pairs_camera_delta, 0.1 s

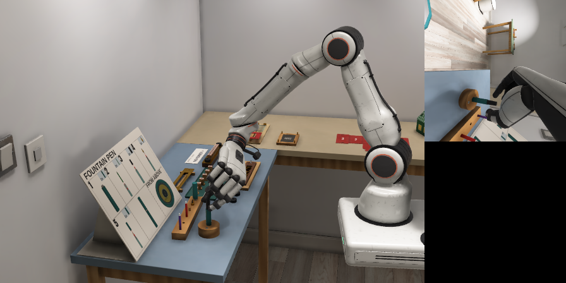R -7 186 1675, -66 75 3, 32 32 -89, 21, tips 21 37 176, 22 96 178, 9 62 106, -14 57 94, -30 55 84. Base. Camera 863, -3 -94 -35

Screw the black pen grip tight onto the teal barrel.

position x=+0 y=+2 z=+1 rotation rx=-2.2 ry=-7.2 rz=+2.4 grip=+1 thumb thumb_x=+0 thumb_y=+0 thumb_z=+0 index index_x=+0 index_y=+0 index_z=+0 middle middle_x=+0 middle_y=+0 middle_z=-1 ring ring_x=+0 ring_y=+0 ring_z=-1 little little_x=+0 little_y=+0 little_z=+0 | base forward=+0 left=+0 turn_left=+0.0
